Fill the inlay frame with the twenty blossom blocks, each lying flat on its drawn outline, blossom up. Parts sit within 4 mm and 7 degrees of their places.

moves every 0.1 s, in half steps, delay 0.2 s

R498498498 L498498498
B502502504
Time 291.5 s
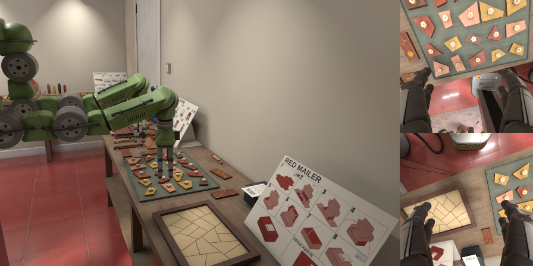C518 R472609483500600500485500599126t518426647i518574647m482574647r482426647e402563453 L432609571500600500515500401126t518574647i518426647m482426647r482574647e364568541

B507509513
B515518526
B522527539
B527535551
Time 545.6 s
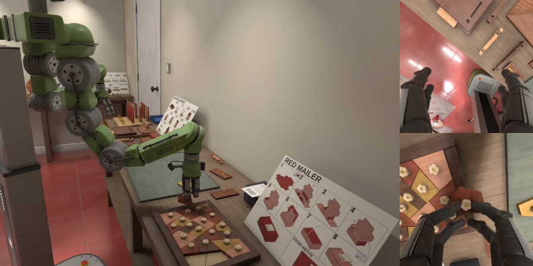C518 R499642483500600501490499600016t519484646i518516647m482510644r482490645e426604488 L351608674500600500590500456126t518574647i518426647m482426647r482574647e337568602

R537498375498564500500
R537498375498564500500
R537498375498562498500
R535498375498562498500
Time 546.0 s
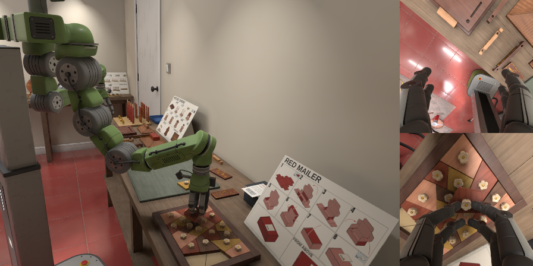C518 R507642457499600501537499593016t519484646i518516647m482510644r482490645e437600478 L351608674500600500590500456126t518574647i518426647m482426647r482574647e337568602

R535500375498562498500
R534500377498562498500
R532504389498556500500
R527508407498546498500
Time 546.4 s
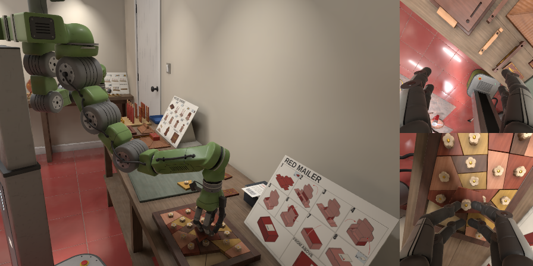C518 R516643431499600501574500567016t519484646i518516647m482510644r482490645e448591464 L351608674500600500590500456126t518574647i518426647m482426647r482574647e337568602

R518508435498534498500
R509506460498522498500
R503504482
hold
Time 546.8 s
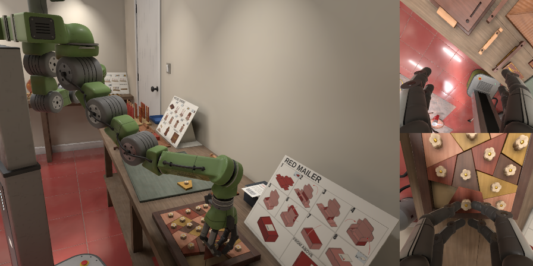C518 R521645415499600501589500545016t519484646i518516647m482510644r482490645e455580455 L351608674500600500590500456126t518574647i518426647m482426647r482574647e337568602

R498498500498500498500
hold
hold
R498506498
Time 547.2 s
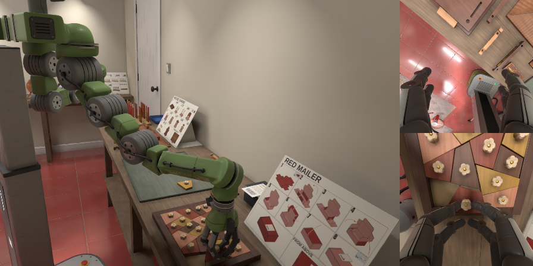C518 R521645415500600500590500545016t519484646i518516647m482510644r482490645e455581455 L351608674500600500590500456126t518574647i518426647m482426647r482574647e337568602

R498512500500498500500
R498512500
R498510500
R496510500
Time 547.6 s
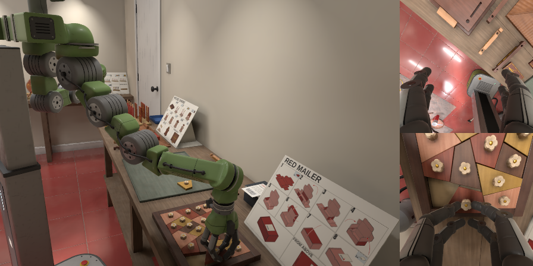C518 R521648415500600500589500545016t519484646i518516647m482510644r482490645e455580455 L351608674500600500590500456126t518574647i518426647m482426647r482574647e337568602

R496508500
R498508500
R500508500
R502508502
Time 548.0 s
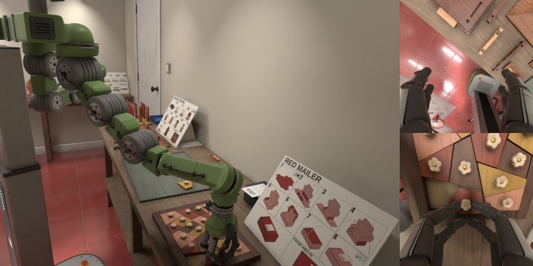C518 R521650415500600500589500545016t519484646i518516646m482510644r482490645e455580455 L351608674500600500590500456126t518574647i518426647m482426647r482574647e337568602

R502510502
R502512500
hold
hold
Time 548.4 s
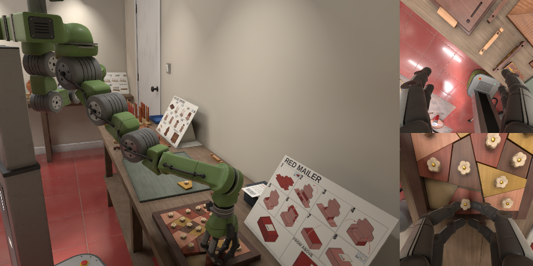C518 R521650415500600500589500545016t519483646i518515646m482510644r482490645e456579454 L351609674500600500590500456126t518574647i518426647m482426647r482574647e337568602

hold
R500504500
R500498500
R500498502
R498498506
